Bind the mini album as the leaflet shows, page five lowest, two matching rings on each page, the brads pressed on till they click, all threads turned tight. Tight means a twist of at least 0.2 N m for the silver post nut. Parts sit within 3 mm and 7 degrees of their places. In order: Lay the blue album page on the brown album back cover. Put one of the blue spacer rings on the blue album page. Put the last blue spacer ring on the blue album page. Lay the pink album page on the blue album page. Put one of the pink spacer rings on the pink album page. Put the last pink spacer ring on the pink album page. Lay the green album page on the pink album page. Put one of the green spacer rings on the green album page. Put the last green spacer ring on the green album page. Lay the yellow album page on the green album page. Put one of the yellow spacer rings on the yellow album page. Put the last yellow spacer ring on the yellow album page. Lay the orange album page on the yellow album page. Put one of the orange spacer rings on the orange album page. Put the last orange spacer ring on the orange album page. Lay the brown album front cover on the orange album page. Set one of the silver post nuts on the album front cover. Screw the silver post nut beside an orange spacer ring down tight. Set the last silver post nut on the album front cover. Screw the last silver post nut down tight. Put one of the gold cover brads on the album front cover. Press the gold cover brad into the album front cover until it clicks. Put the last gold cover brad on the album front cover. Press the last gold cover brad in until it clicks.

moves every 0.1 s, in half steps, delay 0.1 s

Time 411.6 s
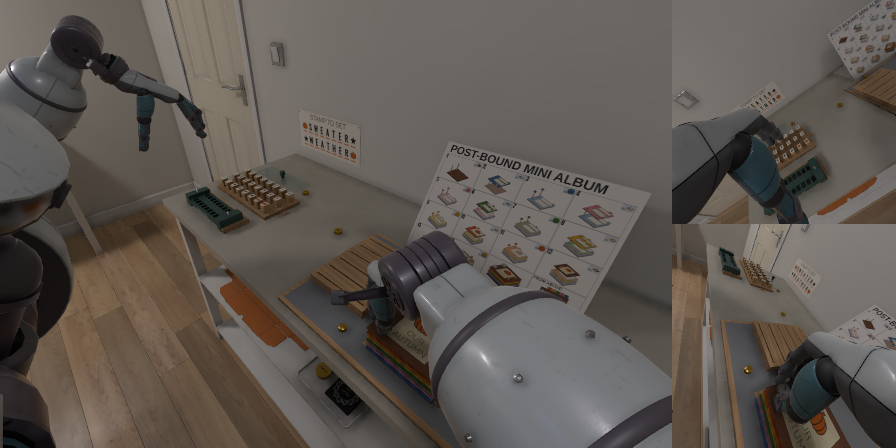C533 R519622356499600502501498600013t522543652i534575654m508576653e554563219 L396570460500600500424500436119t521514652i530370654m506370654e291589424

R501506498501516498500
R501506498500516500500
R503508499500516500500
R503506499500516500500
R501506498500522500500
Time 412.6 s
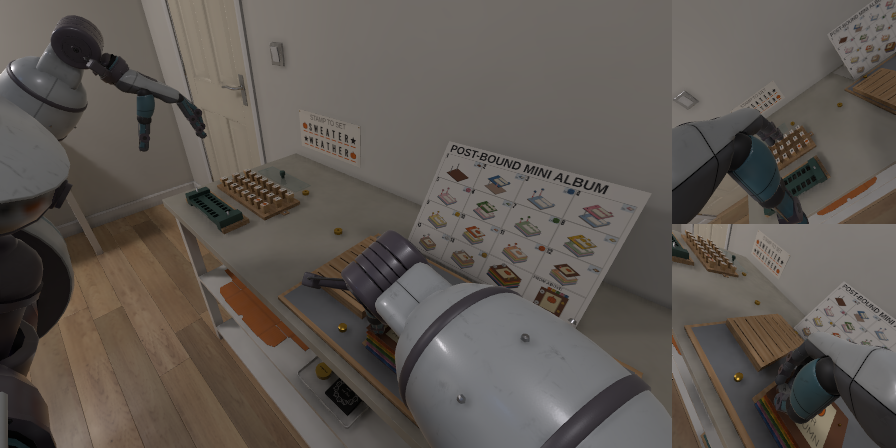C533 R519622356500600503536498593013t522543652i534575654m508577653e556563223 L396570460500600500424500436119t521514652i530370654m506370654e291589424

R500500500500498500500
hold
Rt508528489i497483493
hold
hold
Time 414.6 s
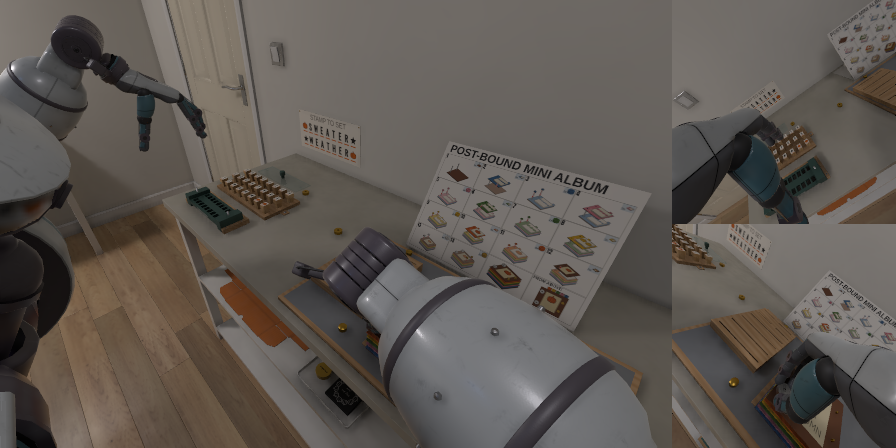C533 R519622356501600502547497588015t523541652i534576654m508578654e557564227 L396570460500600500423500436119t521514652i530370654m506370654e291589424

R500496500500496500500t500500499i500501499m500501500e500492491
R500492500500494500500t500499500m500501500
R502488501500468500500t500495500i500505500m500505500
R503490499500440500500t499491501i499508500m501509500e488500453
R505492498502428501500t499492501i499507501e486492458
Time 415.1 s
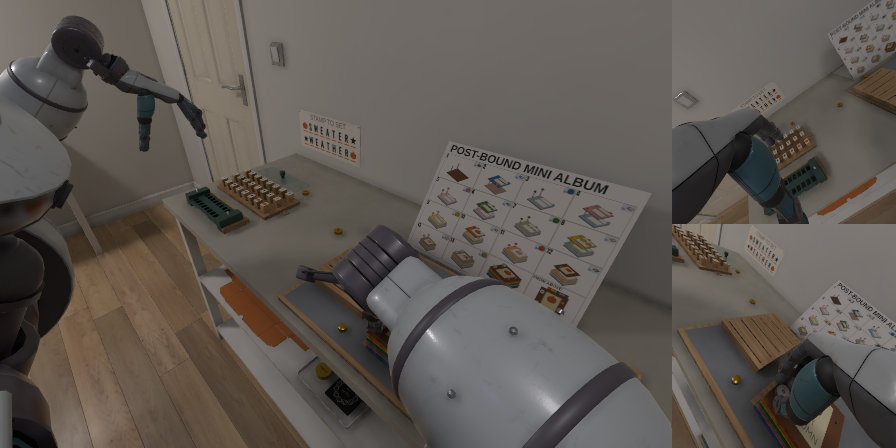C533 R519621356501600502526498597025t522536652i534581654m508583654e555563222 L396570460500600500424500436119t521514652i530370654m506370654e291589424

R504496500502428501500m501503501e491488472
R505498504502430501500m500499501
R505500504501432503500
R504502502501432503500e506506516
R504500502499430502500
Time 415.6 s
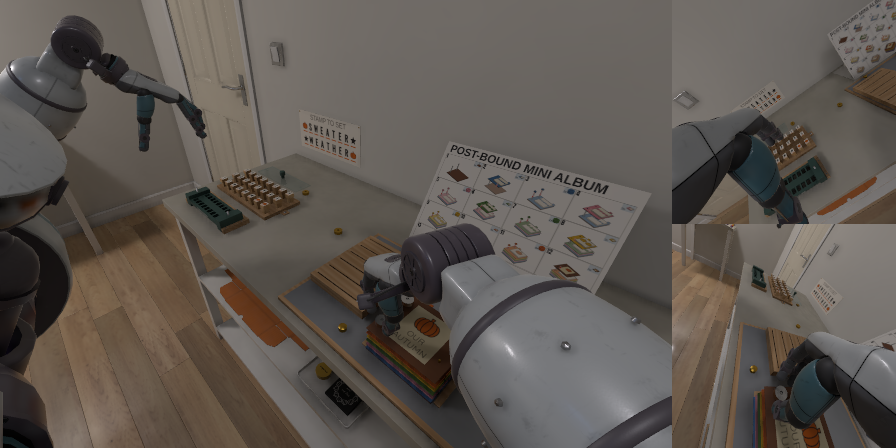C533 R519620356499600503464497593033t522531653i533585655m509585655e555563220 L396570460500600500424500436119t521514652i530370654m506370654e291589424

R503500503500428500500
R500500504499420502500e518520563
R501502503497412501500
R502500505497402501500e520516597
R500500504498394499500e516508615
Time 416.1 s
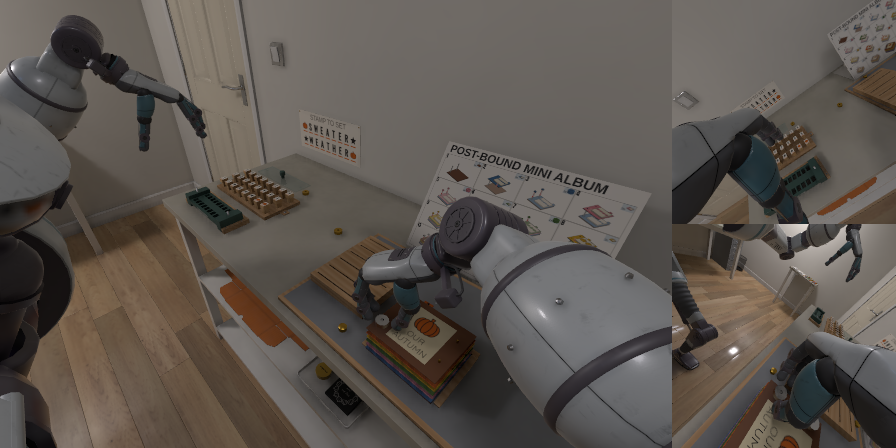C533 R520620357498600502410497544033t522531653i533585655m509585655e559567237 L396569460500600500424500436119t521514652i530370654m506370654e292589424

R500500504498390499500
R498500505498388499500e505502630
R497504503496386500500
R498504504496386498500e493496622
R498504504496414498500
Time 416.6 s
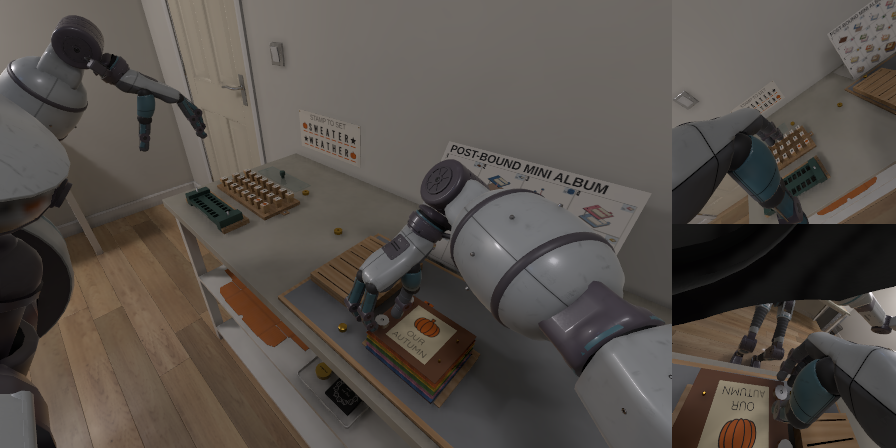C533 R520621357496600500414497448033t522531653i533585655m509585655e560569267 L396570460500600500424500436119t521514652i530370654m506370654e291589424

R499500502496458498500
hold
R501500498
hold
R498502499t500503500i500496500m501496500
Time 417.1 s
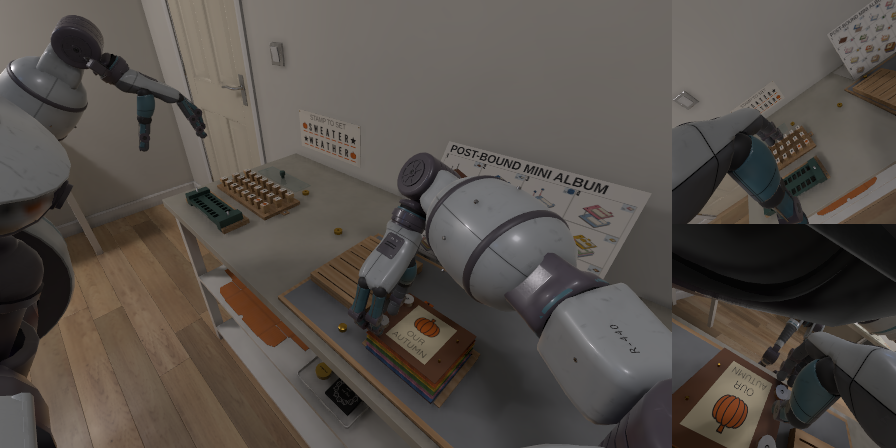C533 R520621357497600498425496434033t522531653i533585655m509585655e559569273 L396569460500600500423500436119t521514652i530370654m506370654e292589424

R498504499t500504500i500495500m501495500
R499506497t500504500
R501508498t500504499m500498499
Rt501513497i499494498m499494497
R500506500t500500501i501500500m500499500
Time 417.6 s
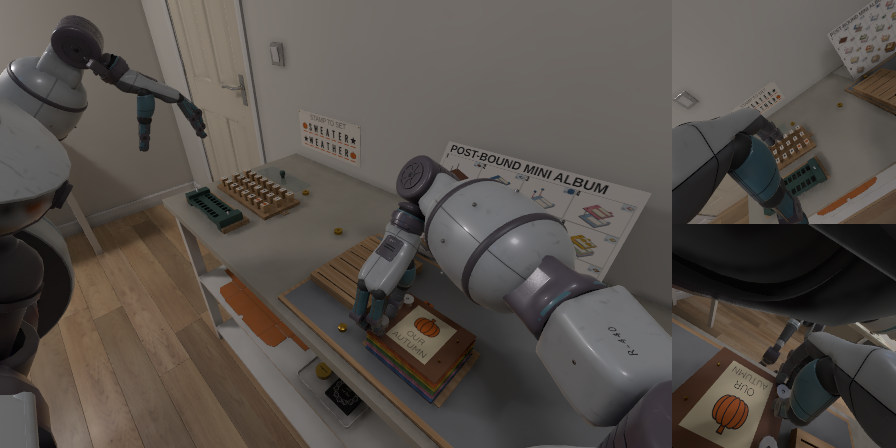C533 R519622357497600498425496434024t522536653i533580655m509580654e560569272 L396570460500600500424500436119t521514652i530370654m506370654e291589424

Rt500504499i500497499m500497499
Rt500508498i499495499m500495499
R500504500500500500500t500507498i499496499m499496499
Rt500506499
Rt500503500i500498500m500498500
Rt501514496i499493498m500494498
R500500500t503527490i498487496m500487495
Rt504535485i498483494m499483493
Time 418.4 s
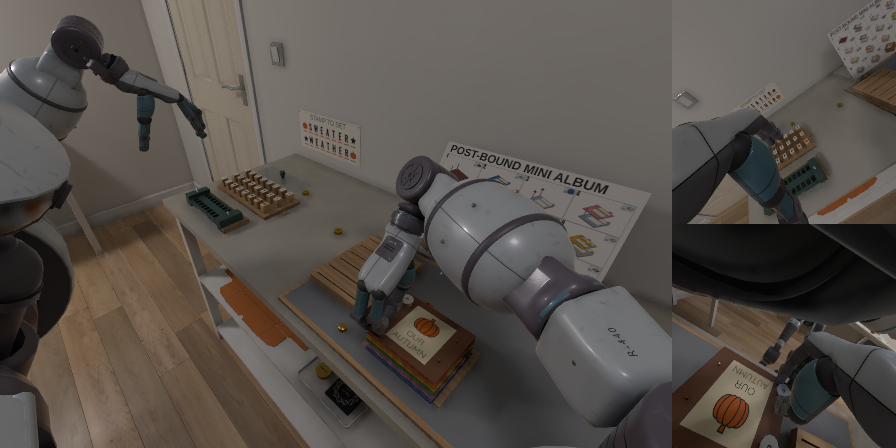C533 R519622357498600498425497434016t522540652i533576654m509577654e560569272 L396570460500600500424500436119t521514652i530370654m506370654e291589424

Ri498483494
Rt503535485i497482493m499483492
Ri497482494
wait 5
R500502500500504500500
R500504500500518500500
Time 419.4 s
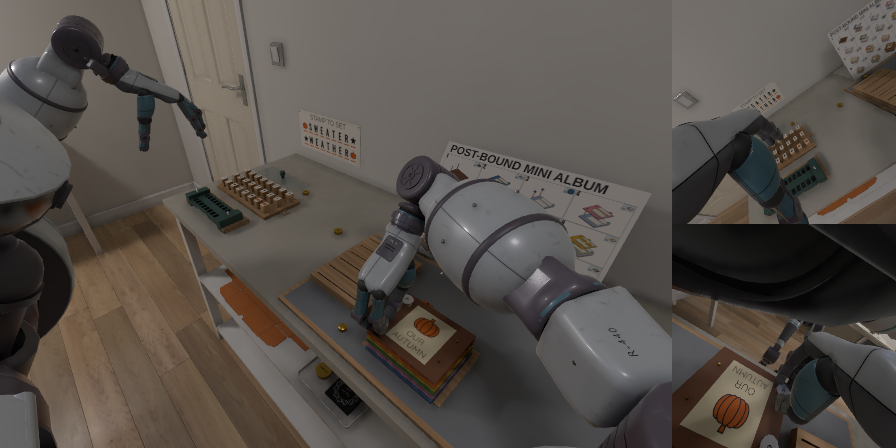C533 R519622357498600498424497435015t523541652i534575654m509576654e560570272 L396570460500600500424500436119t521514652i530370654m506370654e291589424

R500506500500532500500
R500506500500538500500
R500508500502540501500
R500508500502540501500
R500508500500540500500
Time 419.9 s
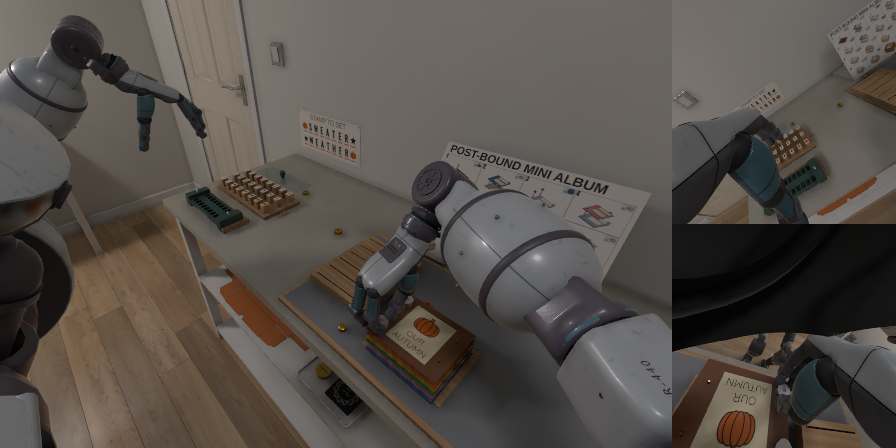C533 R520622357498600499409497459013t519542651i534574654m509576653e560571266 L396570460500600500423500436119t521514652i530370654m506370654e292589424

R500508500500540500500
R500508500502542501500t510533486m498482492
R500508500502542501500
R501508503501542503500
R501508503499542502500t514533486
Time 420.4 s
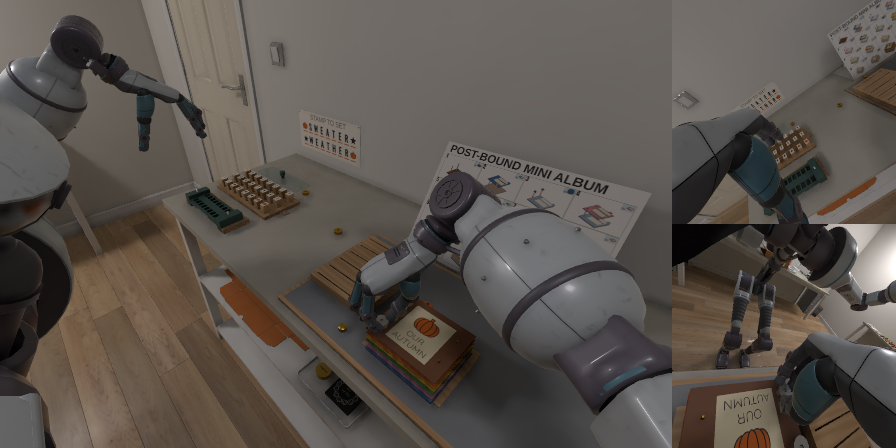C533 R520623356497600500400497497011t514543650i535572653m508576654e561573252 L396569459500600500423500436119t521514652i530370654m506370654e291589424

R501508503500540500500
R499508502502530501500t517532487m500480491
R501508503502522501500
R500508504500516500500t518532487i496486494
R501510503500516500500
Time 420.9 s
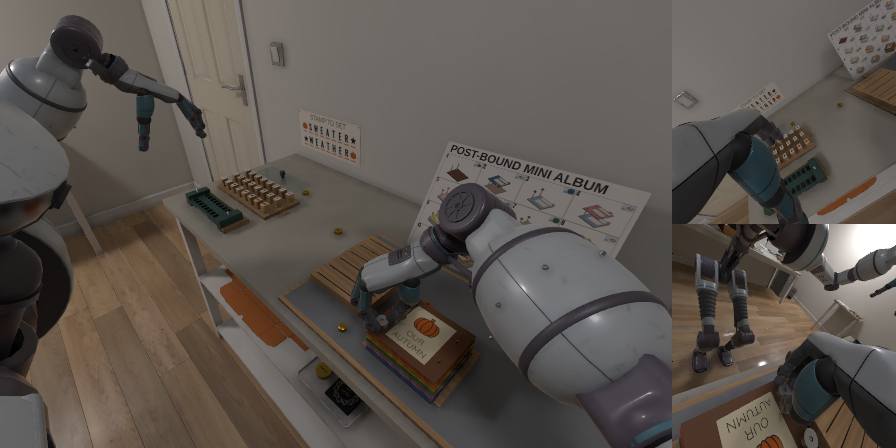C533 R520623356497600500402497520011t514543651i535572653m510577654e560574245 L396569459500600500424500436119t521514652i530370654m506370654e291589424

R501510503500516500500t519533486
R501510503500516500500
R501510503500516500500
R501508503500516500500t520533486i495484493m497480490
R502502501500500500500
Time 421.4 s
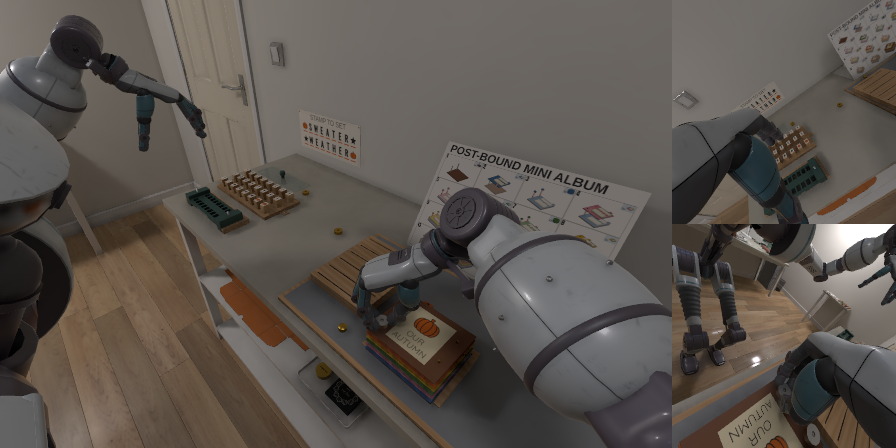C533 R520623356497600501405497531011t515543651i535572653m510577654e560574242 L396569459500600500424500436119t521514652i530370654m506370654e291589424

hold
R500502504
Rm501483491
hold
Rt510532487m501485493
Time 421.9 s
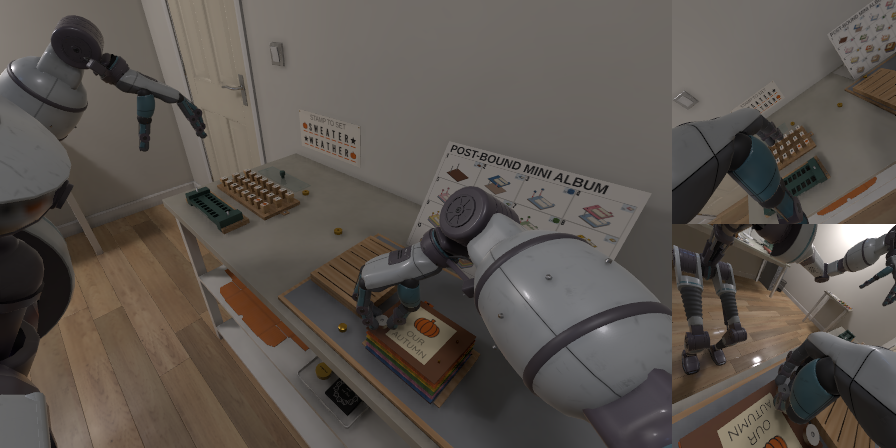C533 R520622357498600501404497529012t524542652i534575654m507574653e560574243 L396570460500600500424500436119t521514652i530370654m506370654e291589424

R500502500500498500500t505516495i498491497m500493497
R500502500500494500500t499500500i500499500m499500500
R500502500500490500500i500501500m499500500
R500502500500490500500t499499500m499501500
R500502500500492500500i499501500
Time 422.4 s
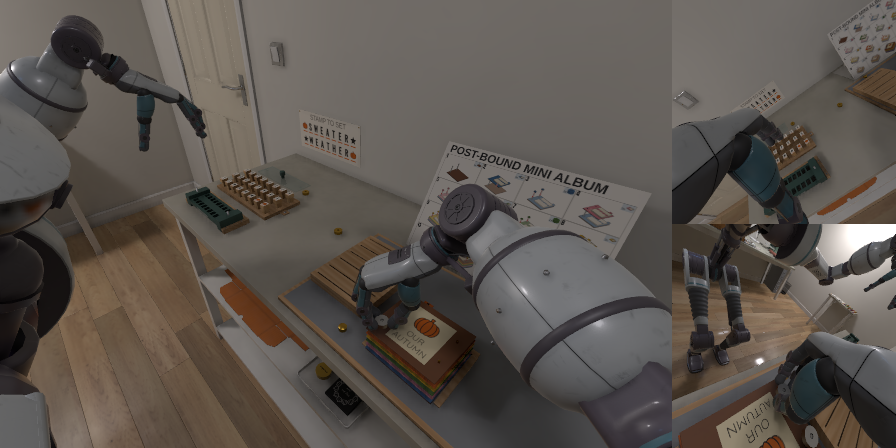C533 R520622357498600500403498523015t524541652i534577654m506575654e560574244 L396570460500600500424500436119t521514652i530370654m506370654e291589424

R500500500t500498500m500501500
R500492500t499494500i500505500m500506500
R500478500t498488501i500510500m501511500
R500470500t498490501i500510500m502512500e500484500
R500472500t499495501i500505500m502505501e500482500
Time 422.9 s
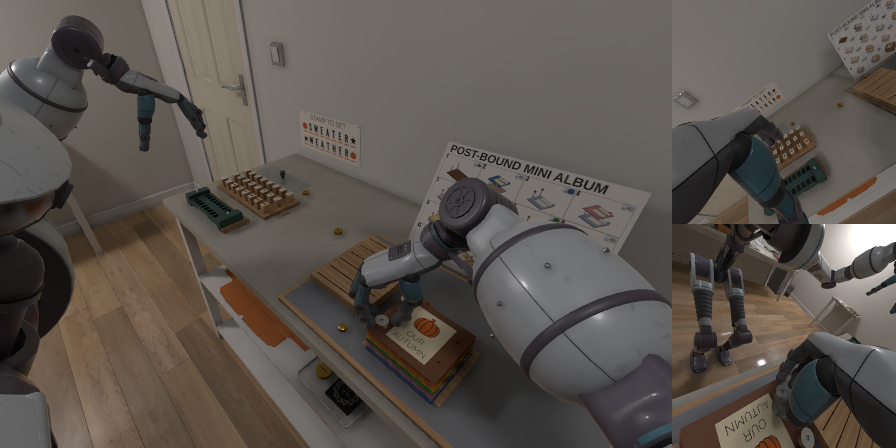C533 R520619356498600500402498521035t522531653i534586654m507586654e560573245 L396570460500600500424500436119t521514652i530370654m506370654e291589424

R500484500
R500494500i500499500
Rm501499500
hold
Rt499500500
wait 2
Rt500494501i499507502m499494497
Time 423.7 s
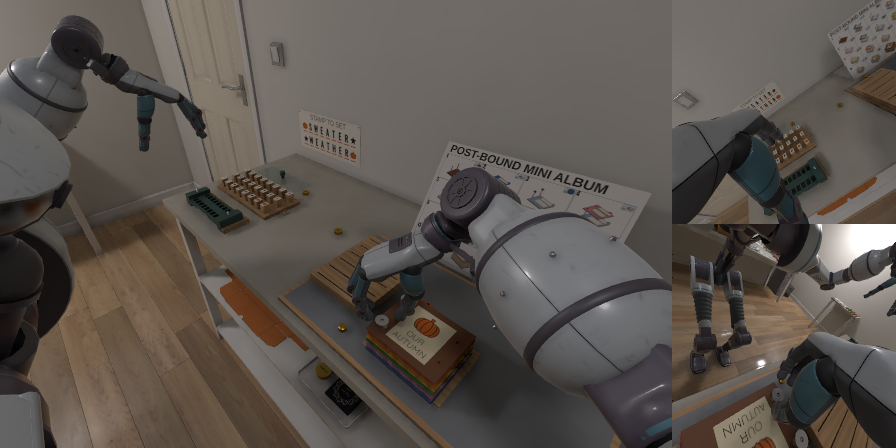C533 R520616356498600500402498521036t521530653i534586654m509586655e560571245 L396570460500600500424500436119t521514652i530370654m506370654e291589424

Rt500481502i496522503m498479482
Rt500466501i494534501m498470460
Rt500464498i490531498m500476447
Rt501474496i493522495m501490460
Rt500488497i494510496m501497482
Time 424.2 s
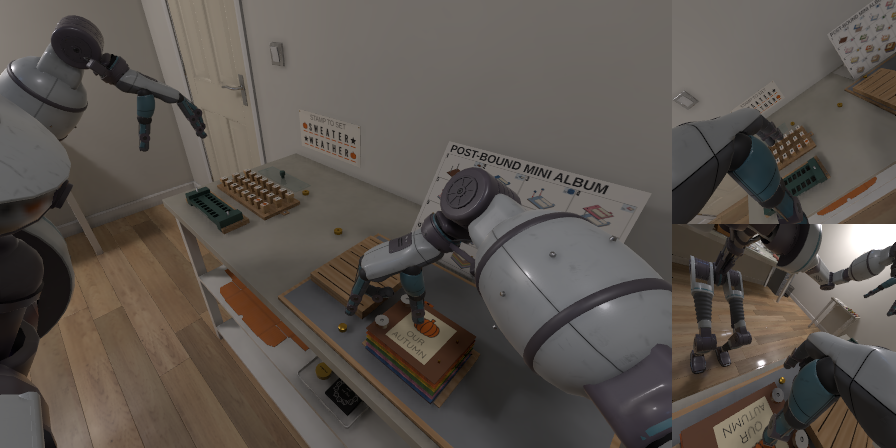C533 R520616356498600500402498521078t521491653i524624655m508554600e560571245 L396570460500600500424500436119t521514652i530370654m506370654e291589424

Rm501500493
hold
hold
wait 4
R497494501502504501500t500503501i499496500
R497486503502508501500t500506501i499493500
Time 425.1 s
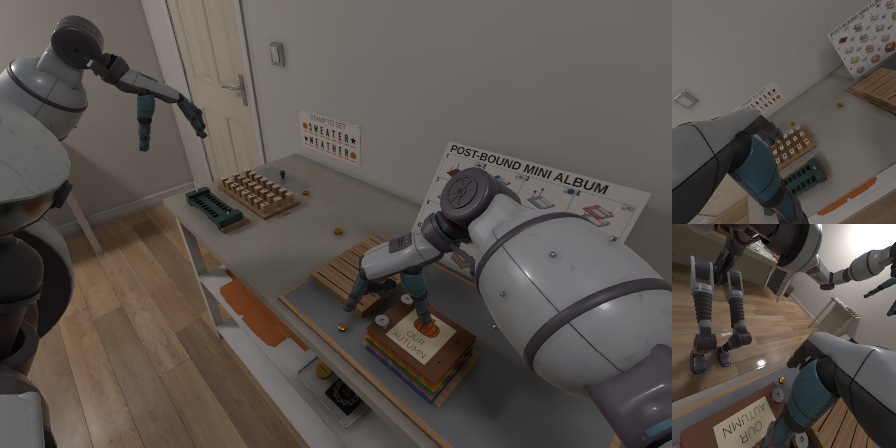C533 R520616356498600500402498521082t521487652i522624654m509554593e560571245 L396570460500600500424500436119t521514652i530370654m506370654e291589424

R494486504500512500500t501509501i500491500
R489490506500516500500t500510501i500493499
R487496505499520502500t500511500i500493499
R486498507500522500500t500511500i500492500
R486500507500524500500t500511500i500490496e498492479
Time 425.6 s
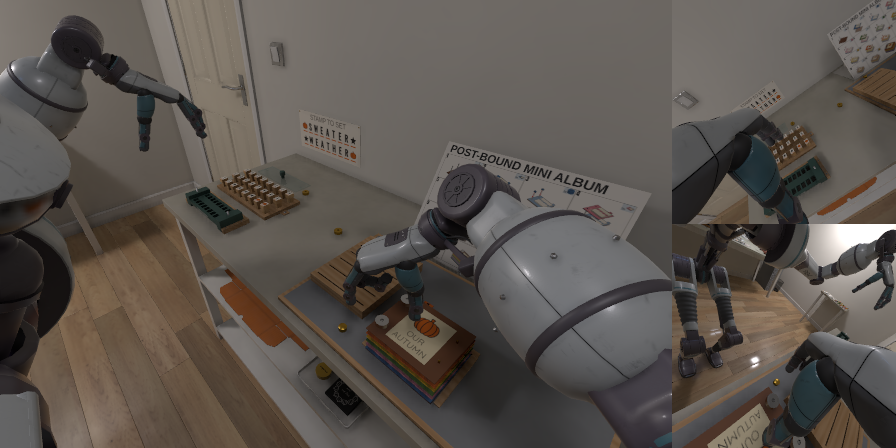C533 R517614358497600501406497535061t521501654i521610655m509554593e560570242 L396570460500600500424500436119t521514652i530370654m506370654e291589424

R483500508502526501500t500509499i501490490e497490477
R483500508502526501500t500509495i502490486e497492477
R483498508502526501500t501510487i503491484
R483500508500526500500t502511483i502491490
R483500508500526500500t502507486i502491495
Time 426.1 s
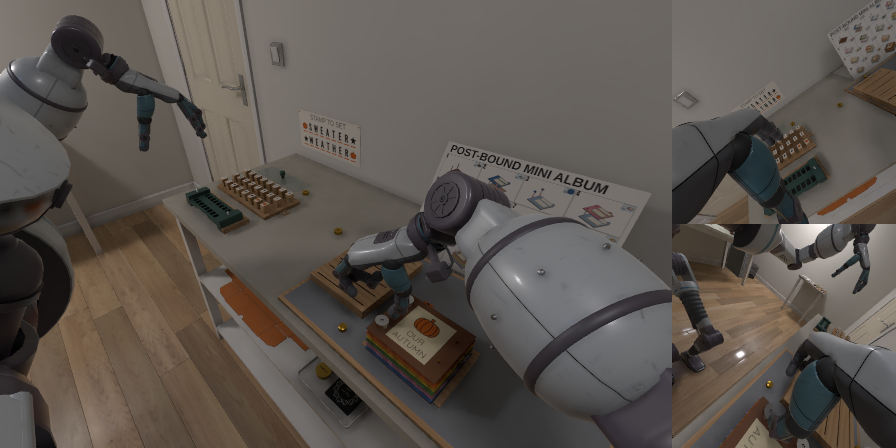C533 R513614360498600502417497556035t522518645i524593638m509554593e559568238 L396570460500600500424500436119t521514652i530370654m506370654e291589424

R483500508502526501500t501507491i501491499
R484500506502526501500t501508496i501495500
R484500506502526501500t500510498i500497500e497488488
R483500508502526501500t500499501i500499499m500500499e497482488
R483500508502526501500t500501499i501494498m500500497
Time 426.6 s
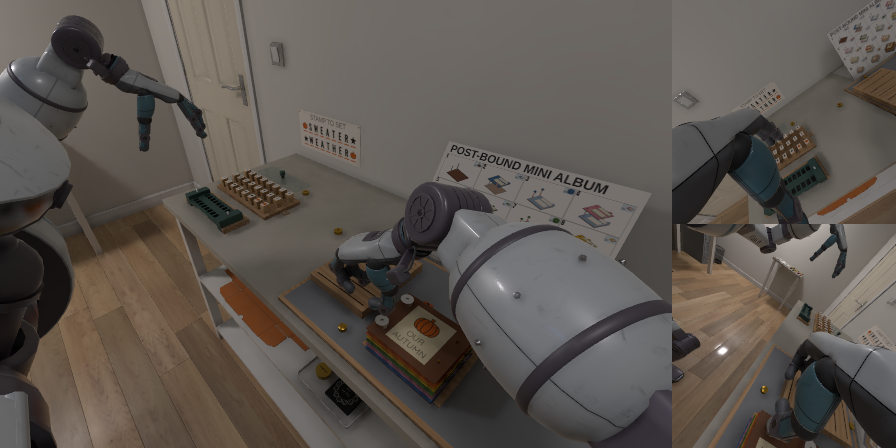C533 R509614362498600502431497572019t524529633i526584635m509554593e559566235 L396570460500600500424500436119t521514652i530370654m506370654e291589424

R483498508500526500500t500499500i500499500m499500500
R483500508500526500500t500504500i500501501m500500501
R483502508502526501500t500503500i500502501
R486510507503526499500t500503499i500497499m500500499
R486522507501524498500t500501500i500501500m499500500
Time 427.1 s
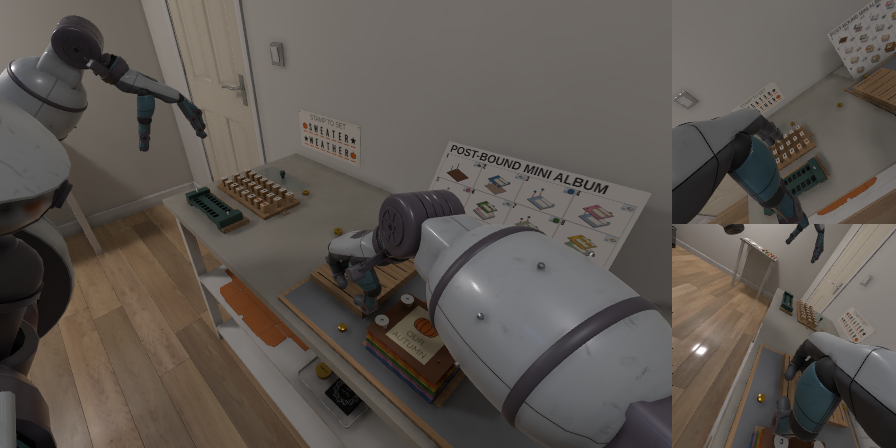C533 R504614364498600503452496588016t524532633i526582635m509554593e558563234 L396570460500600500424500436119t521514652i530370654m506370654e291589424

R486536507500522500500t500501500i500501500m499500500e501502507
R487546505502518501500m500500501e501506503
R492556503500512500500t500501500
R497558501
R500556500
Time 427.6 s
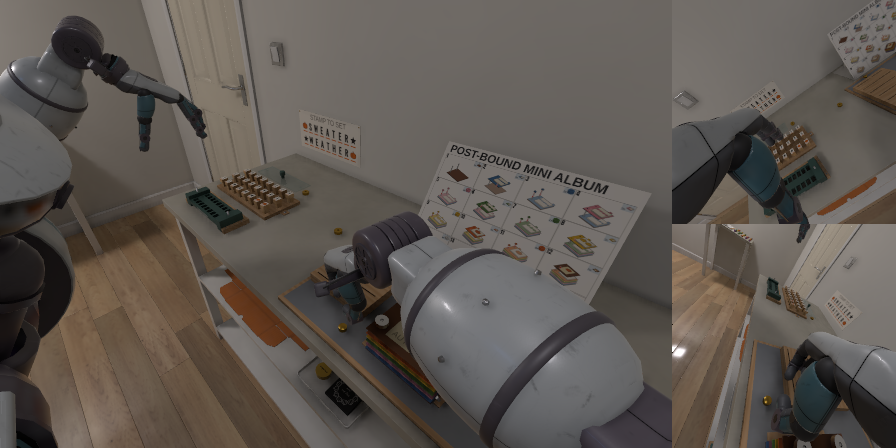C533 R502625366499600503467497594014t524533633i526582635m508554593e559565236 L396570460500600500424500436119t521514652i530370654m506370654e292589424

R500548500
R500538500
R498528499e501510498
R500516500e501504498
Re501500498
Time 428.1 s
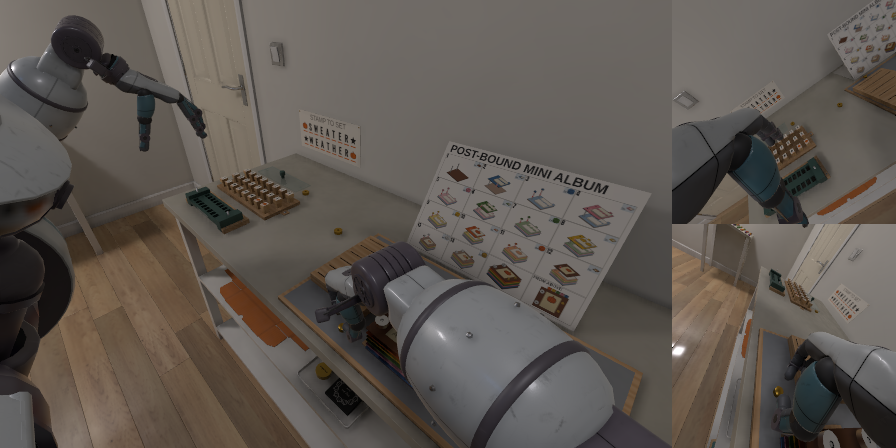C533 R502636366499600503466497594014t524534633i526582635m508554593e559570236 L396569460500600500424500436119t521514652i530370654m506370654e291589424

hold
hold
R497512507
R494526513
R497532512
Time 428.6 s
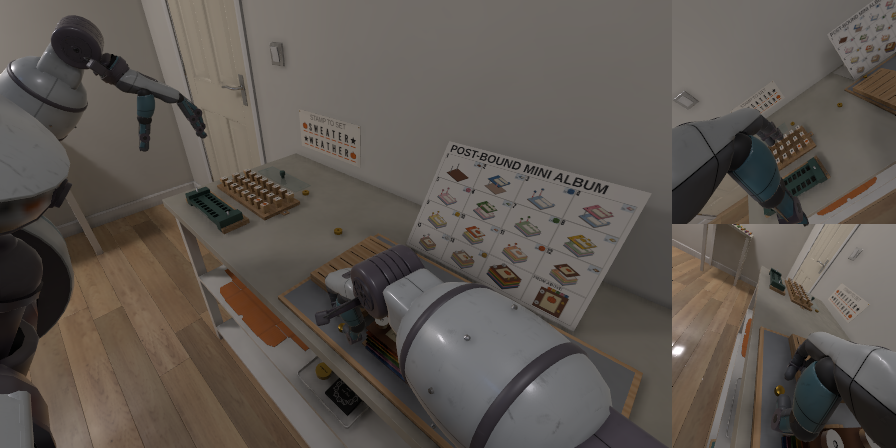C533 R501638366499600503466497594014t524534633i526582635m508554593e559571238 L396569460500600500424500436119t521514652i530370654m506370654e291589424

R500526504
R500516500
hold
hold
hold
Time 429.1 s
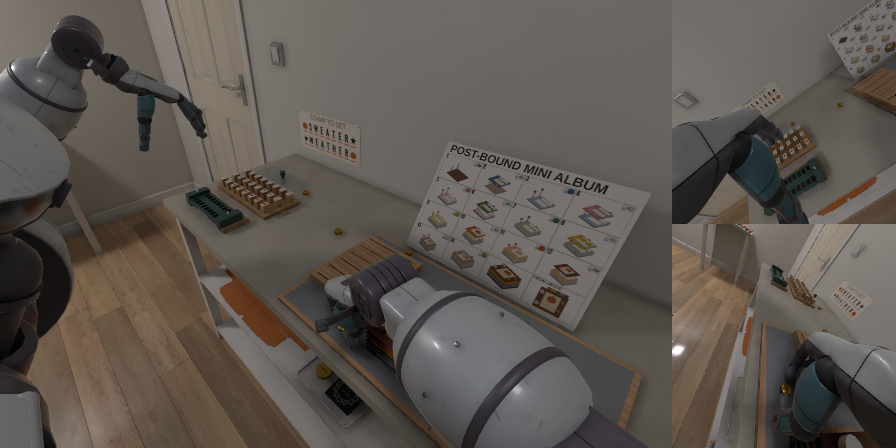C533 R501642368499600503466497594014t524534633i526582635m508554593e559573239 L396570460500600500424500436119t521514652i530370654m506370654e291589424

Rt500502500i500499500
Rt500505500i500495500
R501500503
Ri501495500
R500500500i501495500
Rt500501500
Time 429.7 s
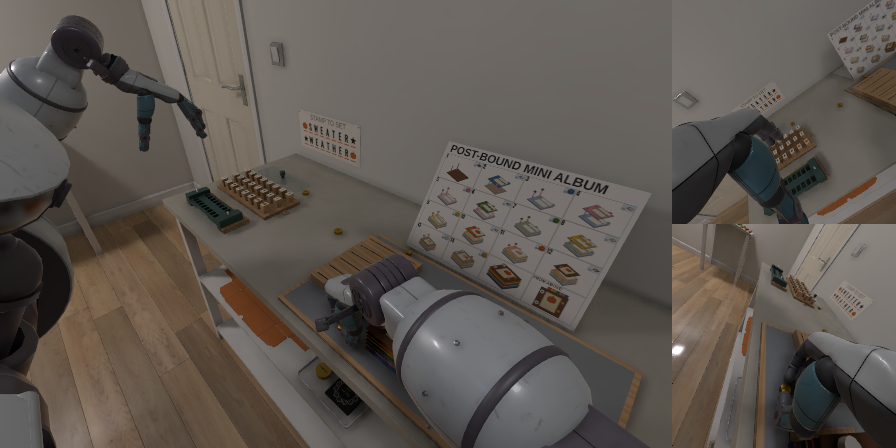C533 R501642368499600503466497594006t524538633i527576635m508554593e559573239 L396570460500600500424500436119t521514652i530370654m506370654e291589424

R500498500t500502500i500495500
R500496500t500503500i500495500
R500494500t500499500i499500500
R500492500t500503498i500498498m500500498
R500494500m500500497
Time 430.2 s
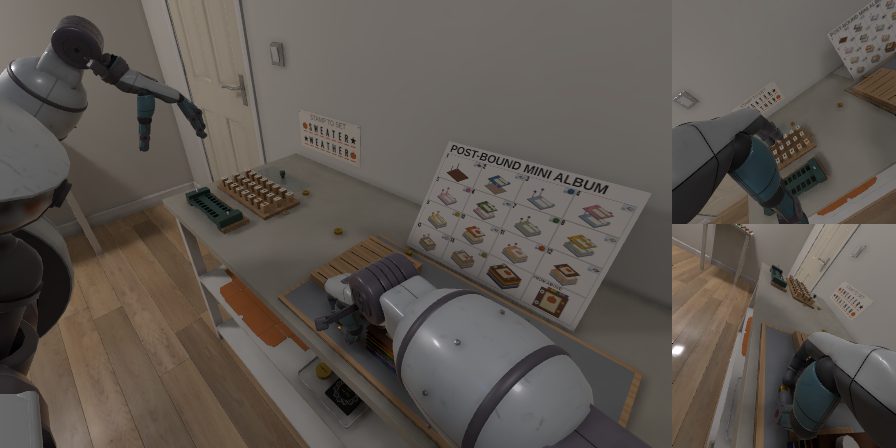C533 R501641368499600503466497594004t524539633i527573635m508554593e559573239 L396570460500600500424500436119t521514652i530370654m506370654e291589424

Rt500505498i501496498m500499496
Rt500501501i500500501m500500501
Rt500503501i500498502
Rt500500501i500501501
Rt500502499i500499499m500500499
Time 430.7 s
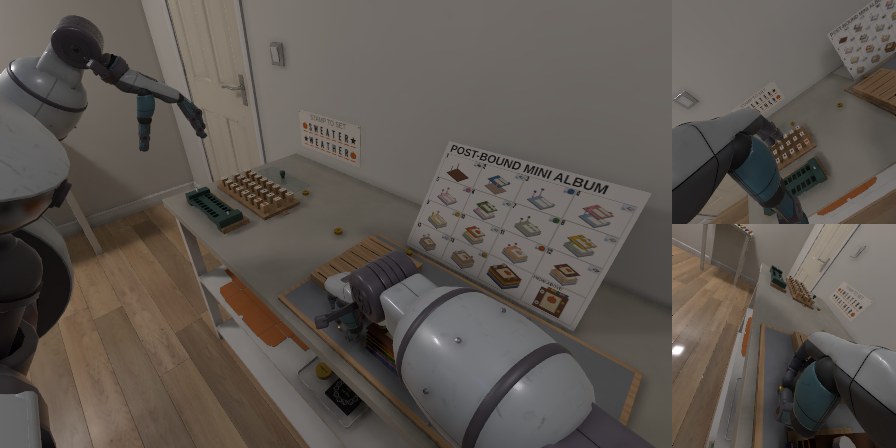C533 R501640368499600503466497594000t524543633i527570635m508554592e559573239 L396570460500600500424500436119t521514652i530370654m506370654e291589424

R500500500m500500497
R500484500t500503499i500497499m500500496
R500462500m500500497
R502432501t500503500i500497500m500500497
R502420501t500500502i500501502m500500504e499458493
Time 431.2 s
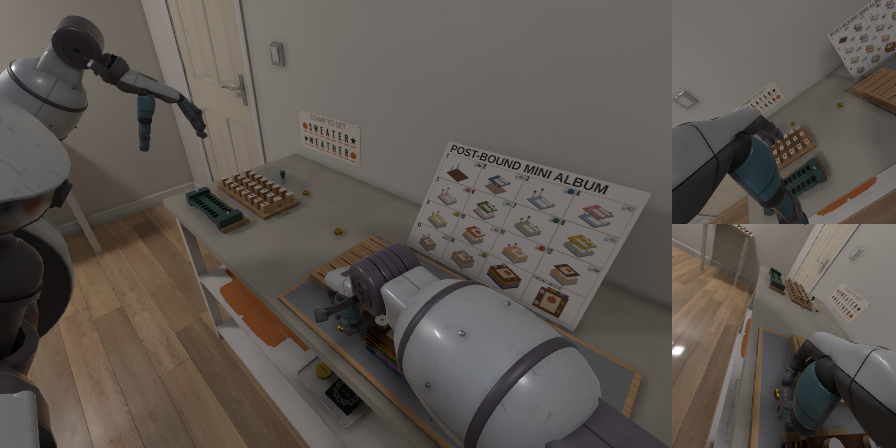C533 R501633368499600503466497594000t524546632i528567634m508554588e559570238 L396570460500600500424500436119t521514652i530370654m506370654e291589424

R503446499t500503502i500498502m500500505
Rt500503501
R500502500t500505500i500497500
Rt500503498i500497498
Rt500504498i501496498m500499496
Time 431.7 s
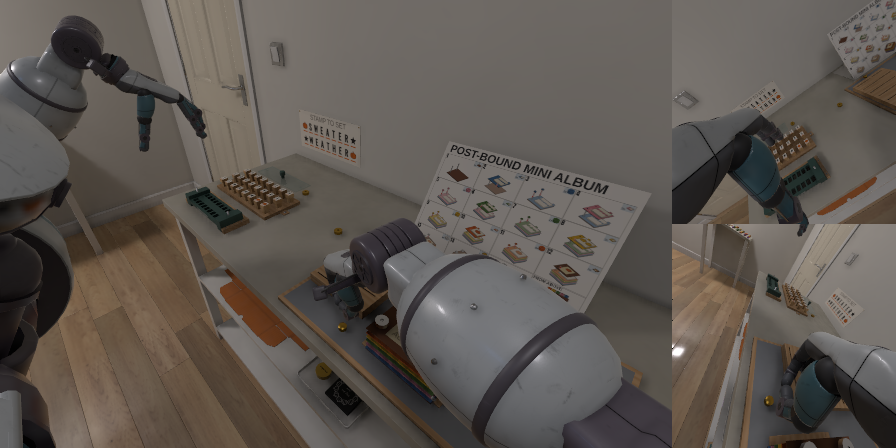C533 R501626368499600503466497594000t524549633i528566636m509554593e559566238 L396570460500600500424500436119t521514652i530370654m506370654e291589424

R500498500t500501499i500497499m500500497
R500484500t500498500i500502500
R500470500t500491500i499510500m500500501
R500464500t500486500i498516499m500500503
R500468500t500487501i498514500
